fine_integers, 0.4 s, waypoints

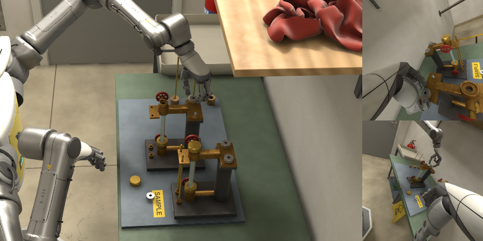R 312 -260 298, 0 0 -100, 79 61 0, 104, tips 9 -10 133, 25 112 135, 7 113 135, -11 113 131. L 685 75 265, -1 0 -100, -67 74 1, 33, tips 15 -26 134, 26 -75 136, 7 -75 136, -11 -43 71. Base. Camera 386 -1307 1472, 14 72 -68, 99 -14 5
31201,-25965,29786,-13914,-28160,18,10370,876,-1001,13306,2488,11227,13491,651,11269,13534,-1136,11310,13134,68477,7512,26530,11304,-29213,-126,3288,1451,-2595,13423,2561,-7487,13560,678,-7520,13556,-1062,-4318,7095,0,0,0

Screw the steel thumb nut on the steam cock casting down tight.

31251,-26021,29763,-13917,-28161,13,10370,877,-993,13308,2491,11222,13493,655,11266,13535,-1140,11305,13136,68495,7334,26552,21692,-22747,-8,3315,1420,-2525,13431,2558,-7424,13555,677,-7523,13553,-1064,-4317,7104,-9,-2,5
